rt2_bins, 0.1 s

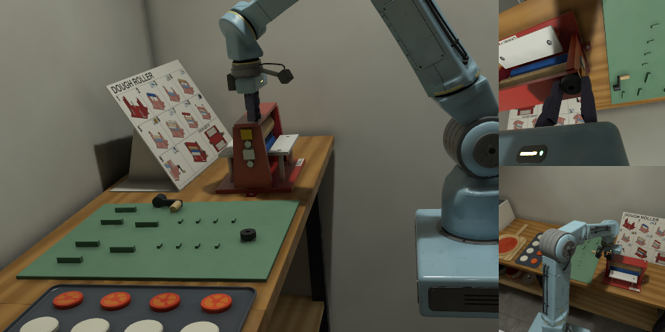R 523 -100 183, 0 0 -100, 7 100 0, 28. Base. Camera 189 1203 469, 25 -93 -29, -97 -23 -11

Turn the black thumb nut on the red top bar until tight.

0 130 127 128 128 128 84 183 128 128 128
